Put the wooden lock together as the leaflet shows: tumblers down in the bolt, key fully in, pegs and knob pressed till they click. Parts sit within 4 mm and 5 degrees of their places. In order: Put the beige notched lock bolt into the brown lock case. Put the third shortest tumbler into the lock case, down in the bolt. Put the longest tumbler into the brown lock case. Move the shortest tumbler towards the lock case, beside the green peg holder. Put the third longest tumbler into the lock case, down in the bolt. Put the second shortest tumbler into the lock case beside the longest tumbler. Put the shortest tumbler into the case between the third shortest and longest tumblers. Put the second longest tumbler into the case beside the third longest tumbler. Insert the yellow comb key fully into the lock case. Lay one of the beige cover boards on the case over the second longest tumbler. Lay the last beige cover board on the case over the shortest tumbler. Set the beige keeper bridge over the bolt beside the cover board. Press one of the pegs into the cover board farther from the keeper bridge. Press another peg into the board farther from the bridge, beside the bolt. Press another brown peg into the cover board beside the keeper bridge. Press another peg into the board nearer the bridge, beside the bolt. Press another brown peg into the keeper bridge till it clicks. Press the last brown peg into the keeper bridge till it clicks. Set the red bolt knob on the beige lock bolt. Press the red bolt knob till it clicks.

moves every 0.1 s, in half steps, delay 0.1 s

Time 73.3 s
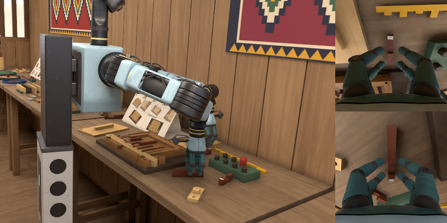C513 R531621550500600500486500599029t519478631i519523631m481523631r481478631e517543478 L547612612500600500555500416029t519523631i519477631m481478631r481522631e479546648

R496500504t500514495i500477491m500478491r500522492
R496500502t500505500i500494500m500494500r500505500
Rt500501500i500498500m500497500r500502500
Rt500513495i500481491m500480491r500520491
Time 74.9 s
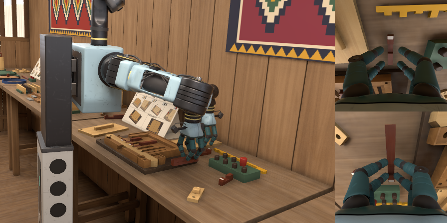C513 R526609555500600500437500578009t518487629i519512630m481513630r481487630e519539479 L547612612500600500555500416029t519523631i519477631m481478631r481522631e479546648

R453482539500390500500
R453486539500390500500
R455490537500390502500e525496542
R455492537500390502500
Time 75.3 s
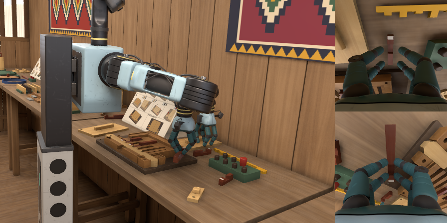C513 R519606561501600500403501526009t518487629i519512630m481513630r481487630e523539485 L547612612500600500555500416029t519523631i519477631m481478631r481522631e479546648

R457494537500390500500
R455496535500390500500
R457498535500390500500
R455498535500390500500
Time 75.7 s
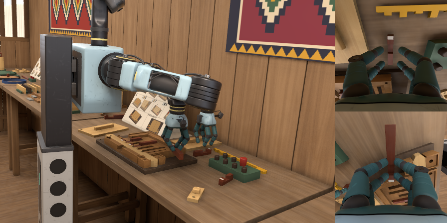C513 R512605567500600500407500464009t518487629i519512630m481513630r481487630e527539492 L547612612500600500555500416029t519523631i519477631m481478631r481522631e479546648

R455498537500388500500e520498556
R455498537500388500500e520492556
R455500539500390500500
R453500539500390500500
